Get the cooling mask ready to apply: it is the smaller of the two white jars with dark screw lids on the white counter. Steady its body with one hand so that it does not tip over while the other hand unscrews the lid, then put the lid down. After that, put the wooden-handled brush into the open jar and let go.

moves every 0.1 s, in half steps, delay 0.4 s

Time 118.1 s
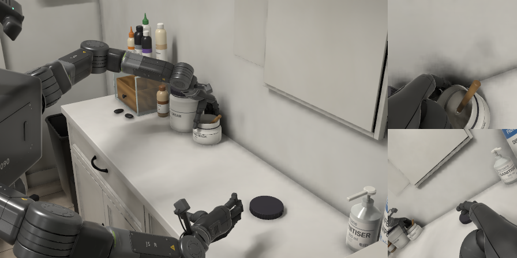C526 R508675504475520595596491527096t515473614i521621615m504621616r487622612l472616593e439632417 L510685651500600500433500426096t515512623i521395624m504394625r487394621l472396602e415622643

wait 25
Li500501500
hold
hold
Li500499500
L497486498
L497472498
L498446499
L498420499
L490404486
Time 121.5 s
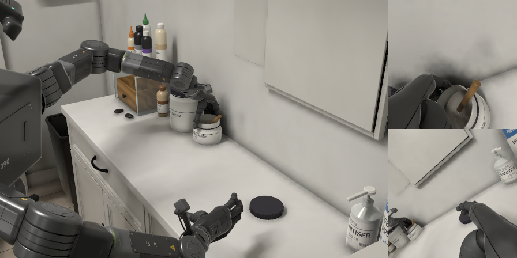C526 R508675504475520595596491527096t515473614i521621615m504621616r487622612l472616593e439632417 L510685651500600500433500426096t515512623i521394624m504394625r487394621l472396602e415622643

L479402470
L469414455
L461430445
L466452453
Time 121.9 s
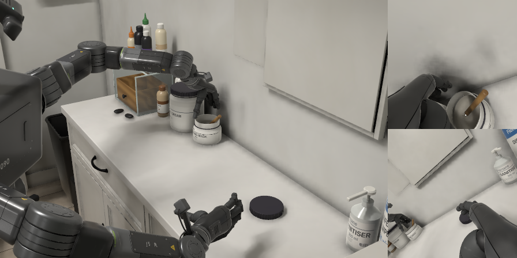C526 R508675504475520595596491527096t515473614i521621615m504621616r487622612l472616593e439632417 L509670650501600500433500426096t515512623i521395624m504394625r487394621l472396602e413622643

L476470466
L488484481
hold
hold
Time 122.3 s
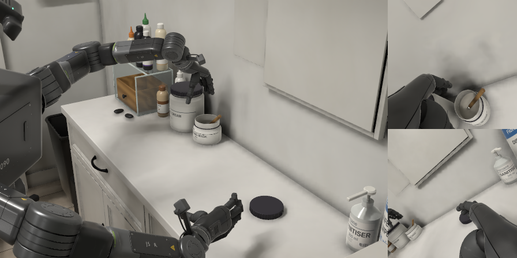C526 R508675504475520595596491527096t515473614i521621615m504621616r487622612l472616593e439632417 L503656641501600500433501426096t515512623i521395624m504394625r487393621l472396602e410623644

hold
hold
hold
hold
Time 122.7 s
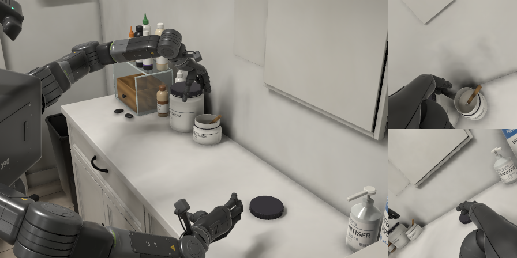C526 R508675504475520595596491527096t515473614i521621615m504621616r487622612l472616593e439632418 L502654638500600500433500426096t515512623i521395624m504394625r487393621l472396602e410623644

hold
hold
hold
hold
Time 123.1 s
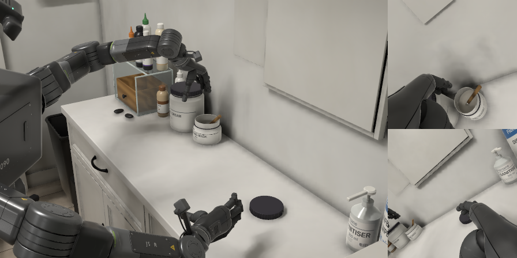C526 R508675504475520595596491527096t515473614i521621615m504621616r487622612l472616593e439632417 L502654638500600500433500426096t515512623i521395624m504394625r487393621l472396602e410623644

hold
hold
hold
hold
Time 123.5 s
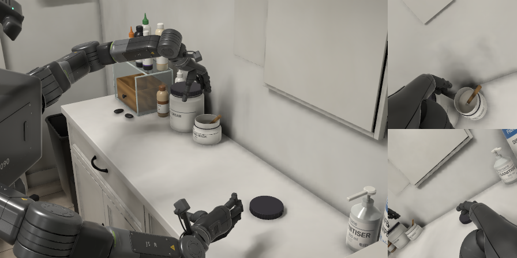C526 R508675504475520595596491527096t515473614i521621615m504621616r487622612l472616593e439632417 L502654638500600500433500426096t515512623i521395624m504394625r487393621l472396602e410623644

done
